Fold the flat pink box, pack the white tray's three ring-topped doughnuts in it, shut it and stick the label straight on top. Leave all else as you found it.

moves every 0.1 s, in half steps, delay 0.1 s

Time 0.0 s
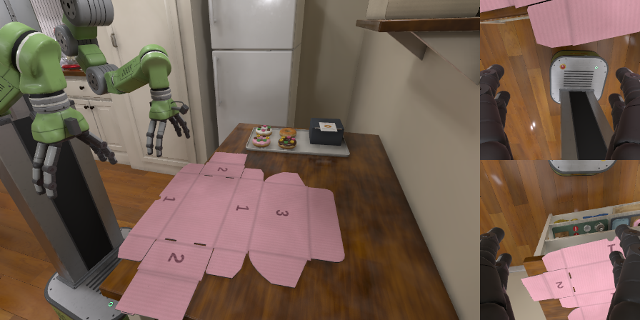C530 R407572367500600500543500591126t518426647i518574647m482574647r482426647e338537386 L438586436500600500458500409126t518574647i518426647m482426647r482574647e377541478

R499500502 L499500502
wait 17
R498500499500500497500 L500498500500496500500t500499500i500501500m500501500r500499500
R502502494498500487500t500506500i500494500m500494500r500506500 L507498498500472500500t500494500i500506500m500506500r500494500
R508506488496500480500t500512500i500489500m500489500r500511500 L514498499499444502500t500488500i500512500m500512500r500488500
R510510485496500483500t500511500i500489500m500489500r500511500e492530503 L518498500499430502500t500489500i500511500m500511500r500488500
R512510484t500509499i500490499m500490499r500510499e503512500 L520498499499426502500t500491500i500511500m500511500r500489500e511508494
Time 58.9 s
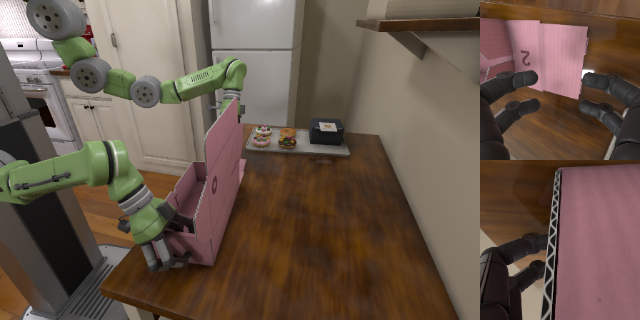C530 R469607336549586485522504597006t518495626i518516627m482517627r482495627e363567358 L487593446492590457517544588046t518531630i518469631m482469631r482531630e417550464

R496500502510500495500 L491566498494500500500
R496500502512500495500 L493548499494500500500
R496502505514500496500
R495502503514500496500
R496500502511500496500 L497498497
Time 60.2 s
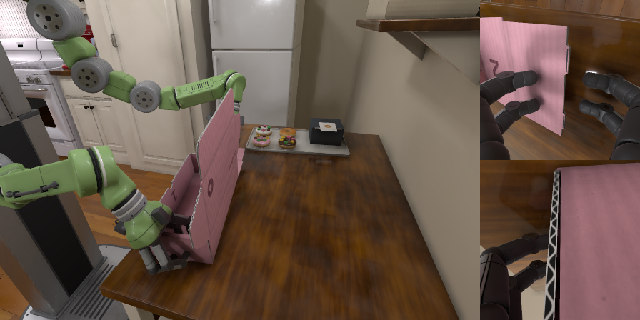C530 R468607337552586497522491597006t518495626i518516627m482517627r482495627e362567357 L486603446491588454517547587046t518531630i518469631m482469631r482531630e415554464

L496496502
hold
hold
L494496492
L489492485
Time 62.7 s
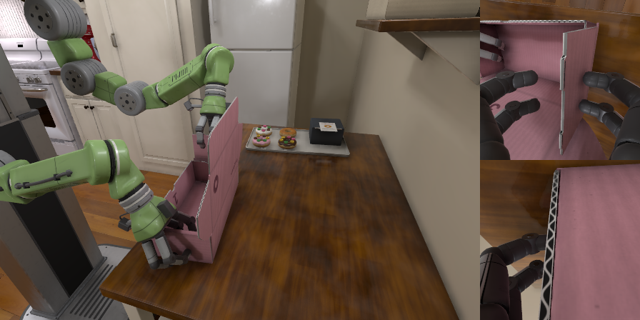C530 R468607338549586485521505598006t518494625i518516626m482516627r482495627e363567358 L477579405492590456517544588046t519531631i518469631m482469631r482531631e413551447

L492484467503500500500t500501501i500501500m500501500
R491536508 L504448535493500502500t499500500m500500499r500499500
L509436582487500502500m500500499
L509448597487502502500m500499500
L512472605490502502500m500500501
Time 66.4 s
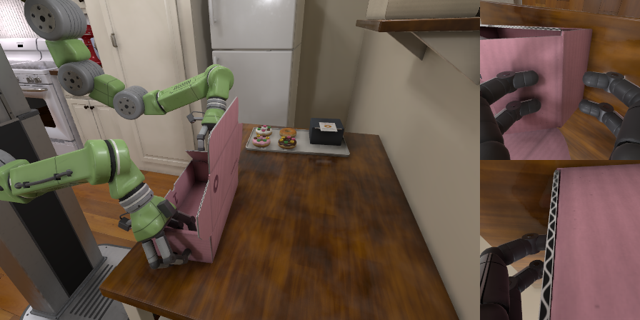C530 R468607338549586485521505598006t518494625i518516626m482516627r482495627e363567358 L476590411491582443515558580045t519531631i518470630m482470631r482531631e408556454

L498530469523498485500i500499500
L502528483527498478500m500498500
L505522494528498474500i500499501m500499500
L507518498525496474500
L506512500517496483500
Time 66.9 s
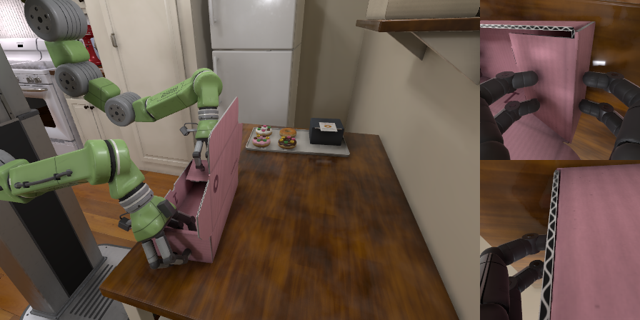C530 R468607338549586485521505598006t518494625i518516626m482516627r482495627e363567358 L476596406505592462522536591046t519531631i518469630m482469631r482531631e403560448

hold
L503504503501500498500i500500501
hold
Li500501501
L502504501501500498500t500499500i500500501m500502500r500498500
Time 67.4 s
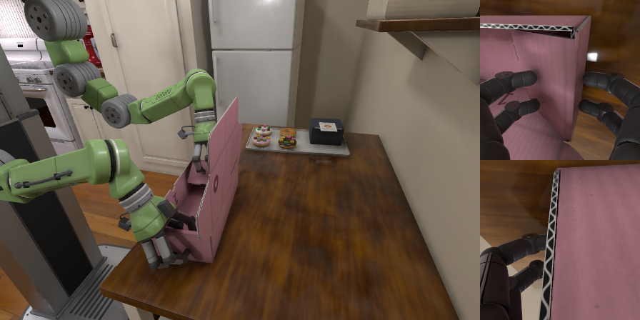C530 R468607338549586485521505598006t518494625i518516626m482516627r482495627e363567358 L477597406511593466522531592047t519531631i518468631m482469631r482531631e400562447

L503510503509498492500t500496500i500501500m500505500r500495500
L505516504518494482500i500501500r500495500
L506518505524492476500t500494500i500501500m500505500r500495500
L505520507523492473500m500505500r500495500
L506518508519492472500m500505500r500495500
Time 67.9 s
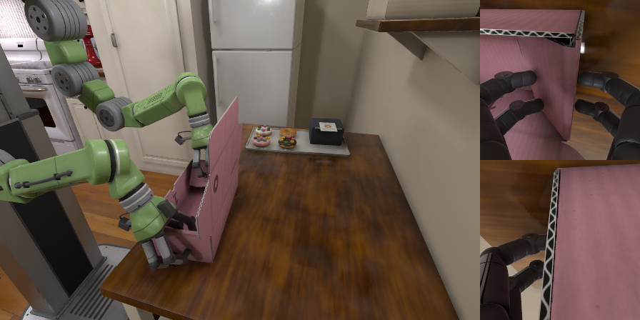C530 R468607338549586485521505598006t518494625i518516626m482516627r482495627e363567358 L478599407524595479522516596042t519526631i518467630m482474631r482525631e396564446

L506520508518492470500t500498500m500505500r500495500
L507526514515492468500m500501500r500495500
L507530516512492468500t500498500m500499500r500495500
L504524514507494480500t500498500m500499500r500495500
L502512507502498491500t500497500r500495500
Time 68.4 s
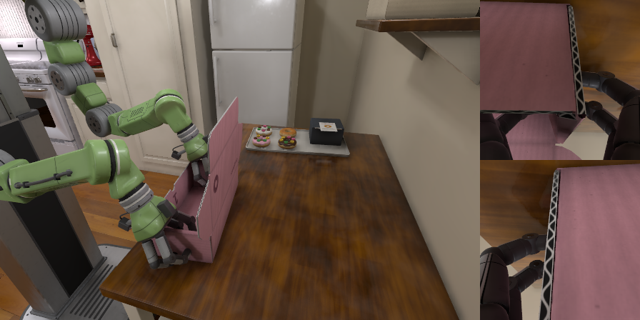C530 R468607338549586485521505598006t518494625i518516626m482516627r482495627e363567358 L480604410549587493517498599038t519522631i518468631m482475631r482518631e384569448

Lm500501500r500495500
Lt500497500m500501500r500495500
Lr500495500
Lt500498500r500495500
Lt500498500r500500499
Lt500498500m500501500r500500499
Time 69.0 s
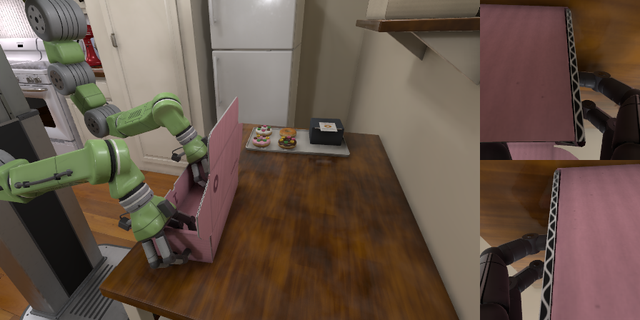C530 R468607338549586485521505598006t518495625i518516626m482516627r482495627e363567358 L480605410551586494516498599034t519518631i518468631m482474631r482511631e382570449

Lt500498500
Lt500498500
hold
Lt500498500
hold
hold
Lt500499500
hold
Lt500499500
hold
Lt500499500
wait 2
Lt500502498i500504499m500504498r500496498
Lt500496495i500515495m500514494r500487492
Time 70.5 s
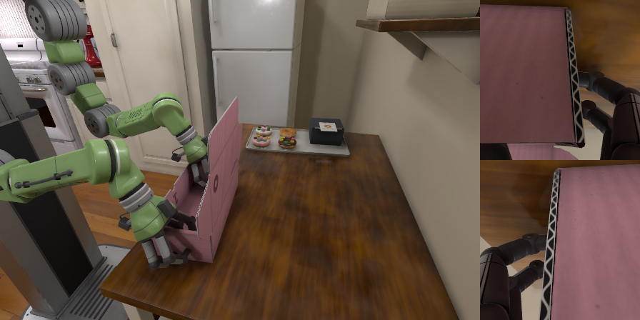C530 R468607338549586485521505598006t518495625i518516626m482517627r482495627e363567358 L480605410551586494516498599029t519513631i518468631m482474631r482512631e382570448

Lt500488491i500525488m500525487r500478484
Lt500484489i500531483m500530481r500473478
Lt500487492i500527485m500528483
Lt499488494i500514495m500521488r500475481
Li500512496
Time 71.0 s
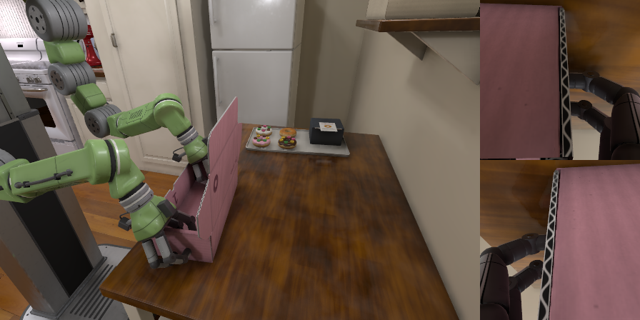C530 R468607338549586485521505598006t518494625i518516626m482516627r482495627e362567358 L480606411551586494516498599006t519507626i518485624m482485626r482507627e382570449

Lt500488493r500474480
Lt500488491i500513495m500521486
Lr500474478
hold
hold
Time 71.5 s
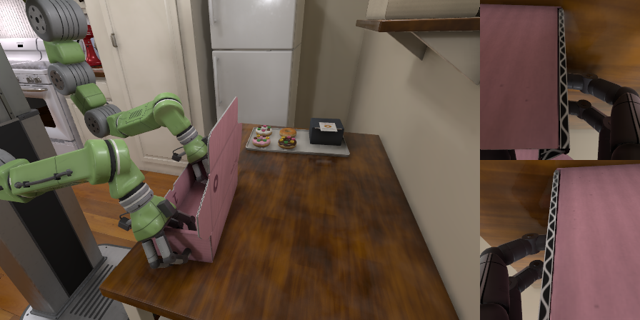C530 R468607338549586485521505598006t518494625i518516626m482516627r482495627e362567358 L480605411551586494516498599005t518506627i518485626m482485628r482506629e382570449

L504510493503500497500t501492493i500508498m500517489r500478483
L504520493503498497500t501494494i500505499m500514491r500481485
L504532493504498498500t500495496i500502501m500512493r500483488
L504540493506498500500t500496498i500500502m500510495r500485490
L504550493504498501500t500498500i500504498m500510496r500487493
L505556494504498501500i500503498m500509497r500488494
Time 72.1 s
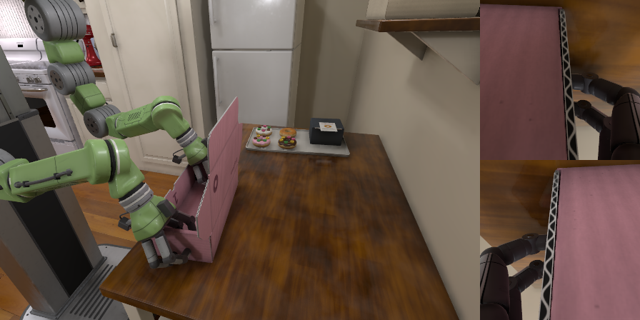C530 R468607338549586485521505598006t518494626i518516626m482516627r482495627e363566358 L481606411554584497515495599006t518506625i518484627m482484627r482506627e382571448

Lm500508498
R496536505497500497500 L504554495t500498500i500501499r500489495
Lm500507498
Lt500498500
R499534504 L503548497t500498499i500502499m500508497r500488494
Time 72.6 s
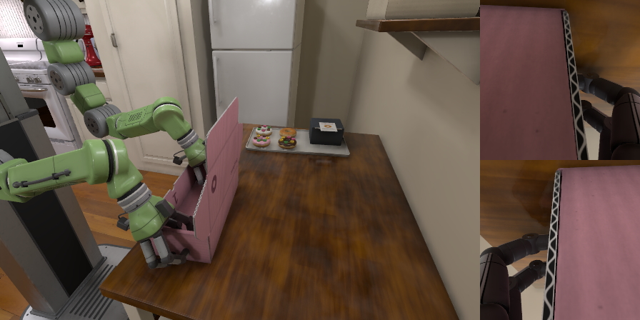C530 R467607338549586485522505597006t518494625i518516626m482516627r482495627e363567358 L481607411552585497515494599006t519507626i518485626m482485627r482506628e384570448

R499514504 L501524498501498498500t500492495i500511494m500516492r500480487
R499490502500498497500 L500492500497500500500t500489493i500516491m500521488r500476482
R512468508 L513470506498502499500t500488492m500522487
R525450517r500522482 L532452512498502496500i500516490r500476481
R532448525498500496500 L540448518500502497500i500517488
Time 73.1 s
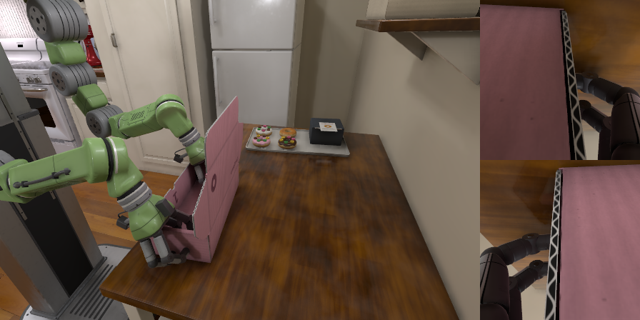C530 R468605338548586486522504598006t518495626i518516627m482516627r482495628e362566358 L483606411550586496516496599005t519506627i518485627m482484627r482506628e384570448

R532452525498502496500 L541448520500502497500
R534452524 L544452519498502499500
R536454523498500499500 L544454519
R525470517500500500500i500485490 L531468513500500500500
R512486508 L515482505
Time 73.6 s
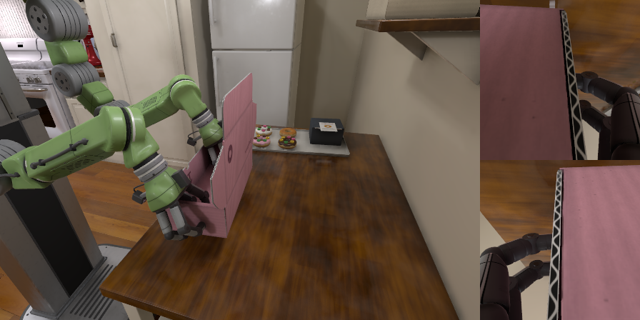C530 R477593344549585484524505597006t518495626i518516627m482516627r482495628e372562359 L493594416551586494518496598005t519506627i518485627m482484627r482506628e393566446

L500494500
hold
hold
B506503500
B517510500
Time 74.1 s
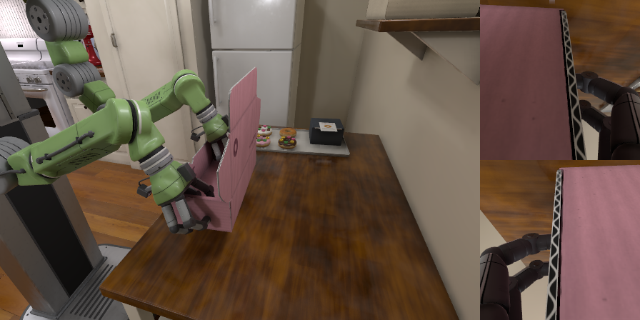C530 R479591344549585484524504597006t518495626i518516627m482516627r482495628e374561359 L495591417551586494518495598005t519506627i518485627m482484627r482506628e395565446

B530518500
B540524500
R509506508 B545526500
B545526500
B539523500
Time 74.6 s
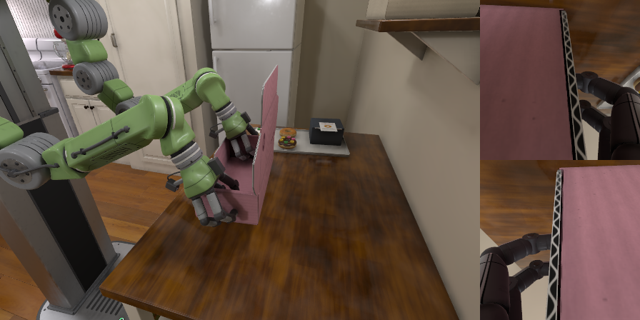C530 R496591350549585484524504597006t518495626i518516627m482516627r482495628e391561365 L512592423552586494518495598005t519506627i518485627m482484627r482506628e412565452

B527516500
B513508500
hold
hold
hold
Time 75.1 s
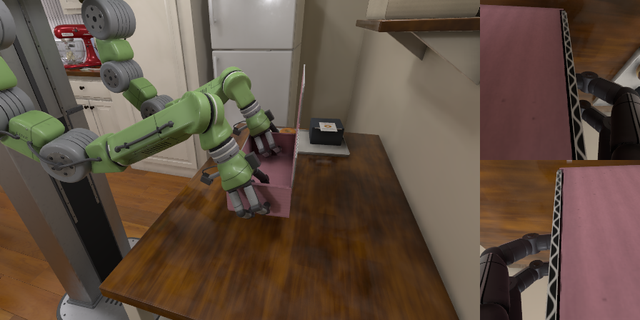C530 R510592355549586484525504597006t518495626i518516627m482516627r482495628e404561369 L526592428551586494519496598005t519506627i518485627m482484627r482506628e425565456

hold
hold
hold
hold
hold
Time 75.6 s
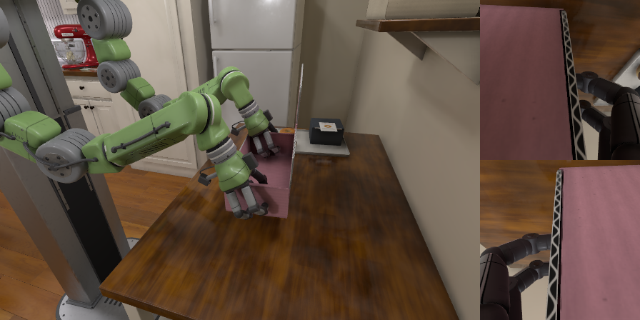C530 R509592355549586484524504597006t518495626i518516627m482516627r482495628e404561369 L526592427551586494519495598005t519506627i518485627m482484627r482506628e425565456

hold
hold
R500502500500500500500 L500502500500500500500
R500514500e503514500 L500514500e503514500
R499530502e501532498 L499530502e503532500
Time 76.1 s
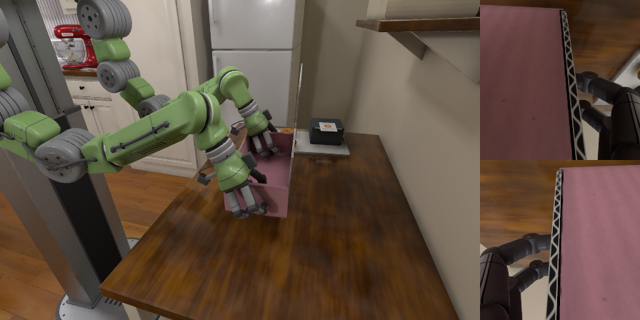C530 R509592355549586484525504597006t518495626i518516627m482516627r482495628e404561369 L525592427552585494519495598005t519506627i518485627m482484627r482506628e425565456

R497546500e500546500 L497546500e501544498
R497550500e500548500 L497550500e500546500
R497552500e500548500 L497552500e500546500
R497546500e500546500 L497544500e503546500
R497532500e503542500 L500530500e507542498
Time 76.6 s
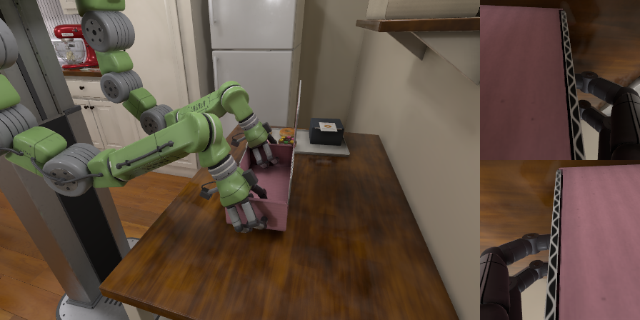C530 R509603355549586484525504597006t518495626i518516627m482516627r482495628e404571369 L525603427552586494519495598005t519506627i518484627m482484627r482506628e425575456

Rr500522483 L500512500
hold
hold
hold
hold
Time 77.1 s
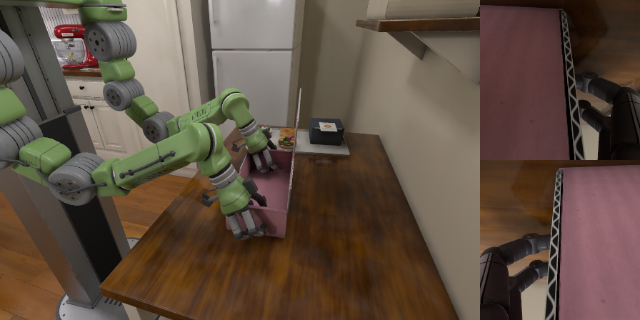C530 R509607355549586484525504597006t518495626i518516627m482516627r482495628e405576369 L525607427551586494519495598005t519506627i518484627m482484627r482505628e425580456

R499502502t500504497i500492495m500489494r500512492 L499504502t500494496i500509495m500512494r500486491
Rt500500501i500499500m500499500r500501500 L499506502t500500501i500501500m500501500r500499500
Rt500499500i500501500m500501500r500499500 Lt500501500i500499500m500499500r500501500
Rt500498500i500502500m500502500 Lt500502500i500498500r500502500
Rt500498500i500502500m500502500r500498500 Lt500502500i500498500m500498500r500502500
Rt500497500i500503500m500503500r500497500 L497504500t500503500i500497500m500497500r500503500
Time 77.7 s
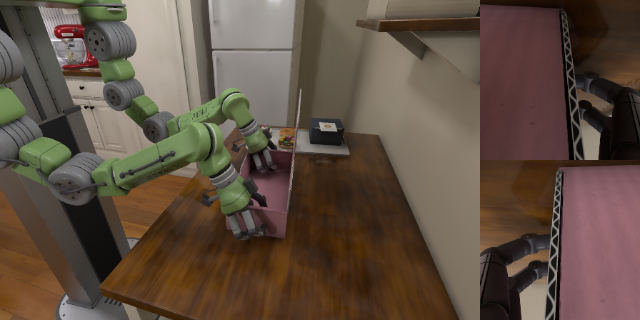C530 R509607355549586484525504597009t518493626i518518627m482518628r482493628e405576369 L525607427551586494519495598009t519507627i518483627m482483627r482507629e426580456

R497496500t500488502i500508501m500508501r500486501 L497498500t500512503i500492502m500490502r500513501
R496482502t500488504i500508503m500507502r500486502 L494484500t500512502r500513501
R490444502500500500500t500490503 L487444502500500500500t500510502i500495503m500494503
R482404503500498503500i500502502m500501502 L479404506500500503500i500499502m500499502r500505501
R475382505502498507500t500498501i500499501m500498501r500498501 L471384506499500507500i500502501m500502501
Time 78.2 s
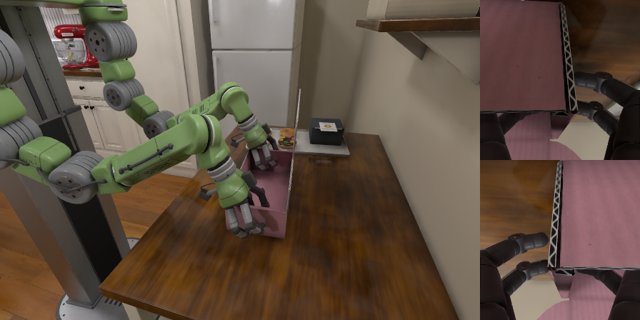C530 R508600355548586484524504597031t518480630i518526630m482525630r482480630e405575369 L524600427551586494519495598029t519521630i518475630m482474630r482520630e426579456

R474390506505498510500i500497501m500496501 L468392507498500511500i500503501m500504500
R482428506503498508500i500496500m500497500 L478430505m500504500
L490472502r500501500
hold
L500498500502500501500
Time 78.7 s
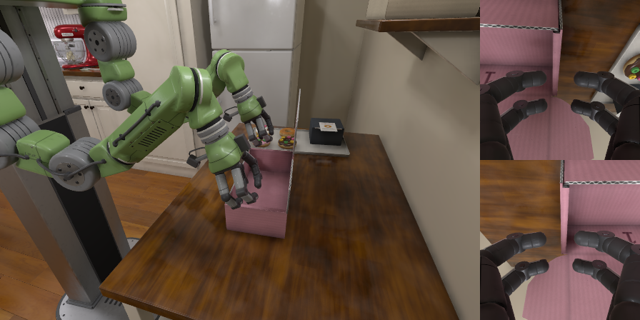C530 R503582356544589487522503597028t518479631i518523630m482522631r482478631e410566369 L519582428546589494519497598028t519522630i518478631m482478631r482521630e431571454

hold
L497498500
hold
hold
R497498497
L496498502
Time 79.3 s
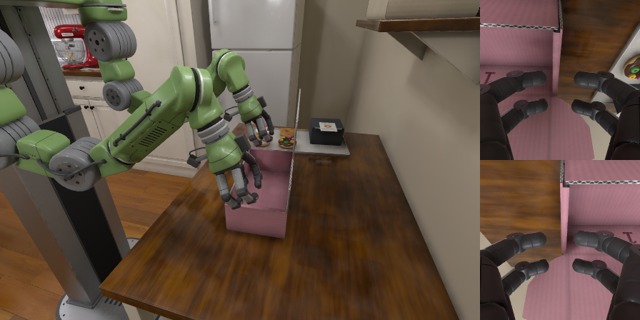C530 R503582356544589487522503597028t518479631i518522630m482522631r482478631e410566369 L519582428545589494519497598028t519522630i518478631m482478631r482522630e431570454

R497498497
hold
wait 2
Rt500498502i500502502m500502502r500498502
Rt500488510i500512511m500513511r500487511
Rt500468517i500531517m500531517r500468517
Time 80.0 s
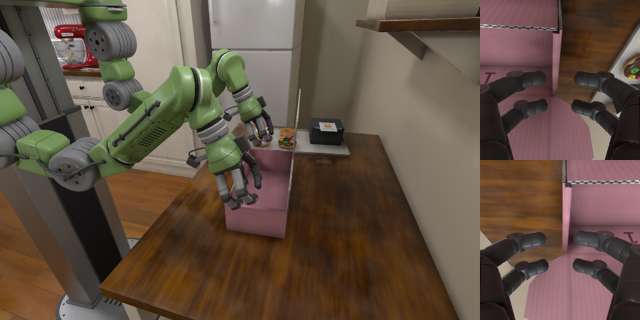C530 R503582355544589487522503597031t518477632i518524632m482523632r482477632e410566368 L519582428545589494519497598028t519522630i518478631m482478631r482522630e431570454

Rt500457514i500539514m500539514r500460514
Rt501462505i500534506m500534506r500466506
Ri500523499m500523499r500477499
Rt500491498
hold
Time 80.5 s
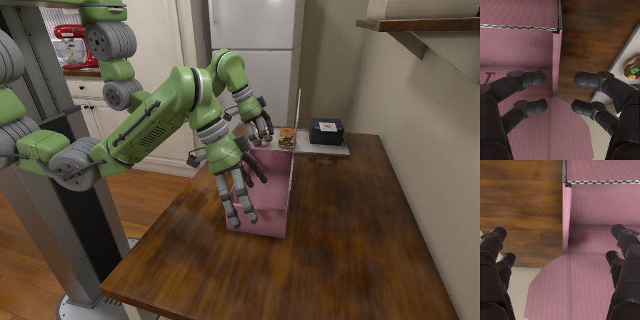C530 R503582355544589487522503597126t519428647i518571647m482571647r482429648e410566368 L519582428545589494519497598028t519522630i518478631m482478631r482522630e431570454

hold
Lt500502502i500498502m500498502r500502502
Lt500512510i500487510m500487511r500513511
Lt500531517i500469517m500468517r500532517
Lt499542514i500460514m500460514r500540514
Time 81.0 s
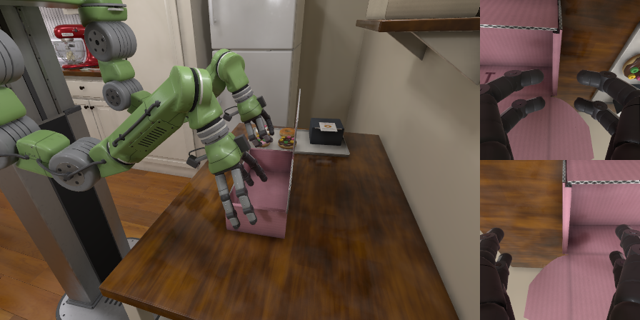C530 R503582355544589487522503597126t518426647i518574647m482574647r482426647e410566368 L519582428545589494519497598043t519529637i518470638m482470638r482530638e431570454

Lt499533506i500466505m500466505r500534505
Lt500522499i500477499m500477499r500523499
hold
hold
hold
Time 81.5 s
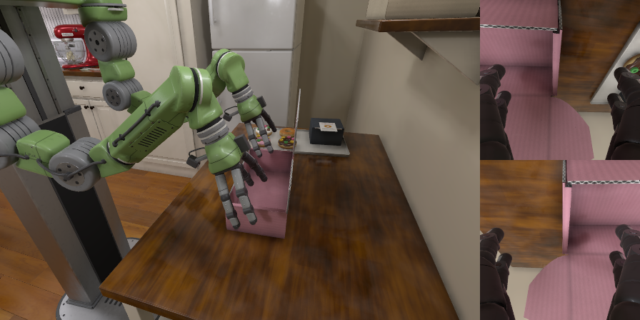C530 R503582355544589487522503597126t518426647i518574647m482574647r482426647e410566368 L519582428545589494519497598126t519573647i518426647m482426647r482573647e431570454

R494484474492478509500t500506500i500494500m500494500r500505500 L488492548513526506500t500490500i500506500m500506500r500494500
R489468448486456517500t500512500i500489500m500489500r500511500 L481486592525552514500t500486500i500512500m500512500r500488500
R485458434483446520500t500512500i500488500m500488500r500511500 L486486612530564518500i500511500m500511500r500488500
R485460434482446521500t500509500i500489500m500489500r500510500 L498492607528566516500t500493500i500510500m500511500r500489500
R486460433485444521500t500506500i500489500m500489500r500510500 L509496603527566518500t500495500i500511500m500511500r500488500
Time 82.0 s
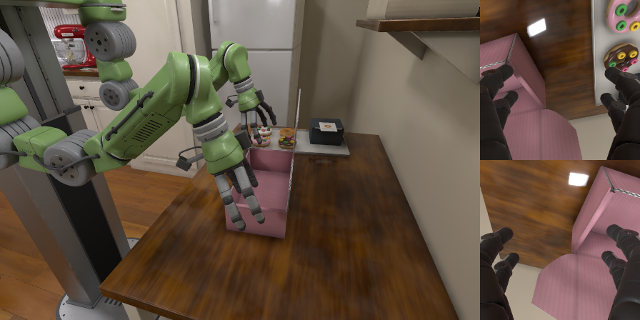C530 R501576345537592490492513599108t518438647i518562647m482562647r482438647e412560364 L516580446535593495552485584106t519560647i518438647m482438647r482562647e431566460

R488460434485444521500t500505500i500489500m500489500r500510500 L513498601524568518500t500496500i500511500m500511500r500488500
R486462433486442520500t500505500i500489500m500489500r500510500 L515500600523568517500t500495500i500511500m500511500r500489500
R487464439490446518500t500507500i500496500m500496500r500509500 L515500600520570517500t500494500i500509500m500509500r500495500
R490474460494466510500t500508500i500496500m500496500r500503500 L515500600517570517500t500493500i500504500m500504500r500495500
R495488485496486505500i500499500m500500499r500499500 L513500598514570517500t500492500i500504500m500503500
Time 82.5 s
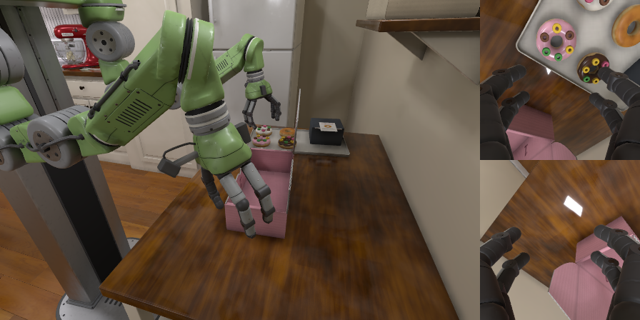C530 R498567329524597495445518581085t518448647i518548647m482548647r482452647e418544356 L520581472517598497592485535082t519551647i518453647m482453647r482547647e438553469

Rt500499500i500492500m500492500r500505500 L512504600511570518500t500501500i500505500m500505500r500494500
Rt500498500i500498500m500499500r500501500 L513510601510570516500t500502500i500501500m500501500r500499500
Rt500500499m500499500r500499499 L512538600507556514500t500497500i500500499m500501500
Rt500506500i500496500m500496500r500504500 L508562589505540510500i500505500m500505500r500496500
Rt500503500i500502500m500501500r500501500 L503552555503520505500t500498500i500499500m500499500r500501500
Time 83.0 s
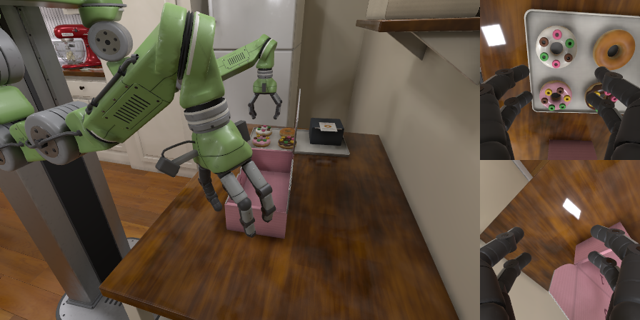C530 R498567328524597495442518580078t518451647i518544647m482545647r482453647e418542355 L523586497501600499598499480075t519547647i518456647m482456647r482544647e448540479

Rt500503500i500498500m500498500r500504500 L500522518502508501500t500499500i500499500
Ri500503500m500503500r500499500
hold
hold
hold
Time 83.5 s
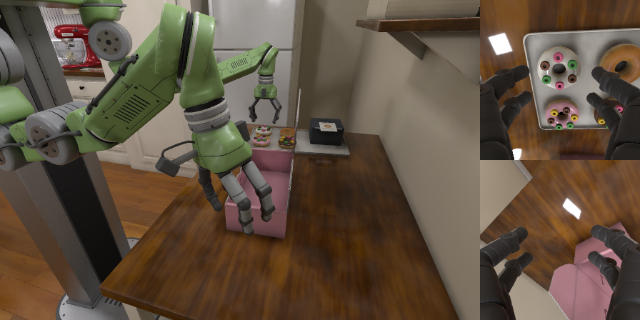C530 R498567328524597495443519580075t518455647i518545647m482545647r482455647e418542355 L523591502499600500596501473073t519545647i518456647m482455647r482544647e450542482

hold
L498498499
hold
hold
hold
L496538499t500495500i500506500m500505500r500495500
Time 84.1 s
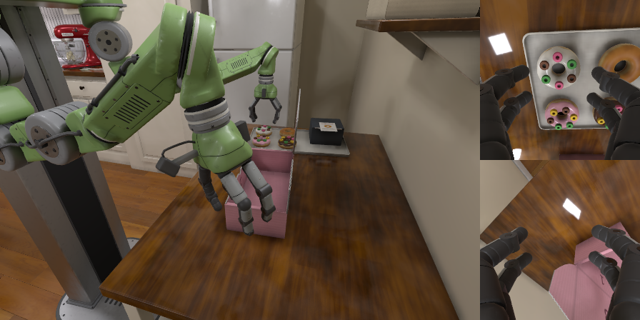C530 R498567328524597495442518580075t518455647i518545647m482546647r482455647e418542355 L524591502499600500596501473073t519545647i518456647m482455647r482544647e450542482

L494572500t500489500i500510500m500511500r500490500
L494574500t500497500i500505500m500505500r500495500
L497546500t500499500i500501500m500501500r500499500
L496526499t500497500i500501500m500503500r500496500
L496514499t500495499i500507499m500507499r500494499
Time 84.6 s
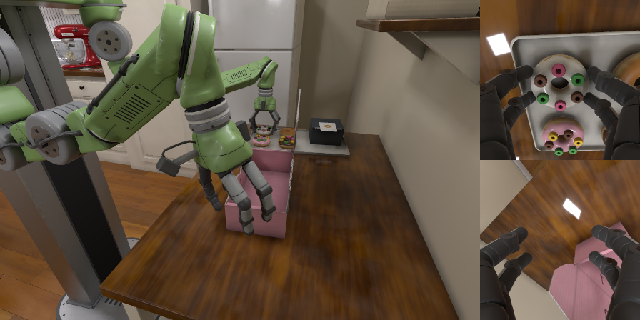C530 R498567328524597494442519580075t518455647i518545647m482546647r482455647e419542355 L523604502499600500596501473063t519539647i518460647m482461647r482539647e449549482

Lt500491498i500513498m500512498r500488498
Lt500490498i500516498m500514498r500486498
Li500516498m500515498r500485498
Lt500490499i500516498
hold
hold
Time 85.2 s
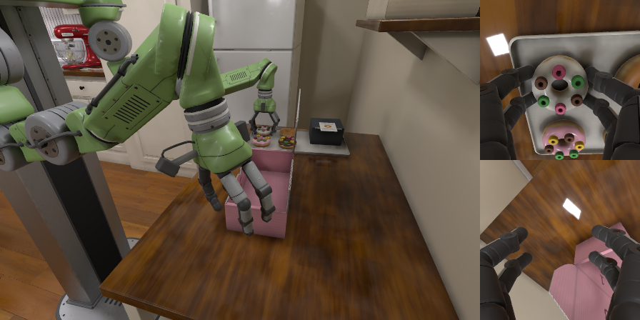C530 R498567328524597495443518580075t518455647i518545647m482546647r482455647e419542355 L523605502499600500596501473056t519535646i518464646m482465646r482535646e449550482

L498448499
L498396496t500493499i500512498m500511498r500489498
L497370473t500494499m500509498r500490498
L489388443500500497500r500491499
L484426408500498497500i500510499m500507499r500492499
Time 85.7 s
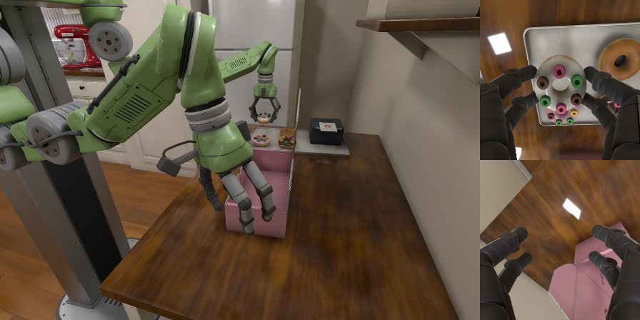C530 R498567328524597494443519580075t518455647i518545647m482546647r482455647e419542355 L523587499500600500596500474053t519534646i518466646m482467646r482534646e449542481

Re503502500 L482466379498498499500i500509499e478486449
L480488367498498499500i500508499
L481496365498498496500m500506499
L480500367
L480500367497500497500
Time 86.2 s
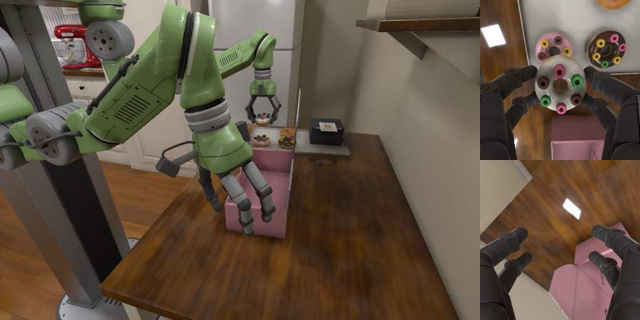C530 R498567328523597495443518580075t518455647i518545647m482546647r482455647e419542355 L519580468504600500597496475052t519534646i518466646m482467646r482533646e443540469

L483498367497500497500
L487500368498498496500
L496500367498498496500
L501502367
L509508370497500497500
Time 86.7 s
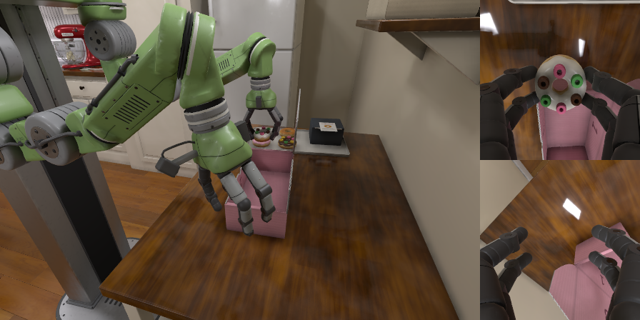C530 R498567328524597494443519580075t518455647i518545647m482546647r482455647e419542355 L516580433506600499597494476052t519534646i518466646m482468646r482533646e442543455

L512518381497500497500
L509514426
L502502473497500497500
hold
L498498506
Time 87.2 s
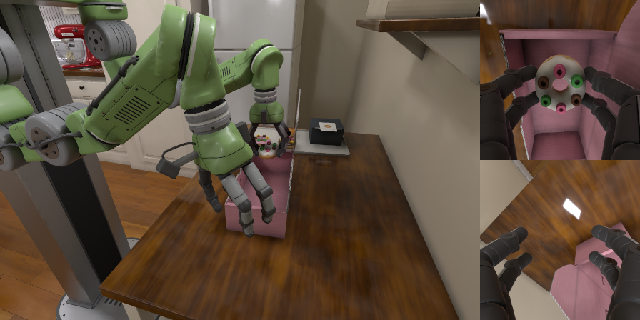C530 R498567328524597495442518580075t518455647i518545647m482546647r482455647e419542355 L518583413508600499597492476052t519534646i518466646m482468646r482533646e446544444

hold
hold
hold
L499498504
hold
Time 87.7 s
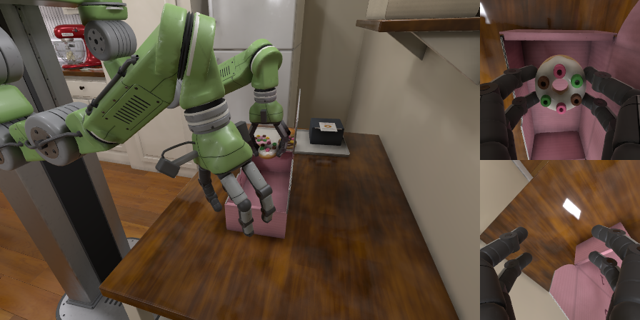C530 R498567328524597495443518580075t518455647i518545647m482546647r482455647e419542355 L518583413508600498597492476052t519534646i518466646m482468646r482533646e446545444

hold
hold
hold
L501542498
L504584498
L504602501500498500500
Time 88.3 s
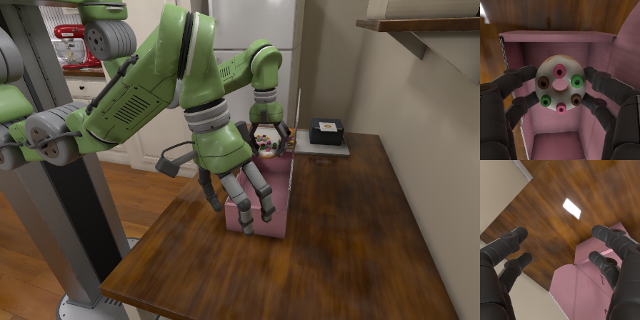C530 R498567328524597495443518580075t518455647i518545647m482546647r482455647e419542355 L519585413508600498597492476052t519534646i518466646m482468646r482533646e446546445

L506586500
L503560500
L500532500
L499510502
hold
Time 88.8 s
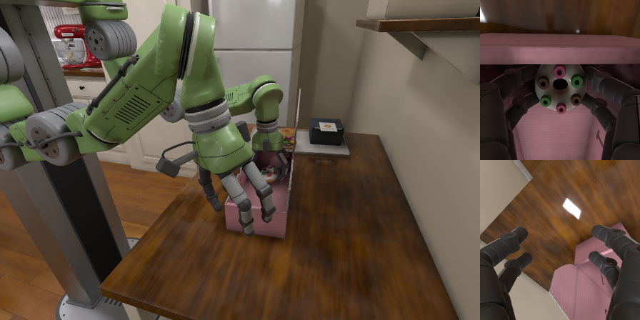C530 R498567328524597495443518580075t518455647i518545647m482546647r482455647e419542355 L520605413508600498597492477052t519534646i518466646m482468646r482533646e446557445

hold
hold
Rt500506500i500495500m500494500r500505500 L499504502t500498500i500504500m500503500r500497500
R500498500t500511500i500489500m500489500r500510500 L497506503t500501500i500500501m500500501r500500501
Rt500512500i500488500m500488500r500511500 L497502503i500499500m500499500r500501500
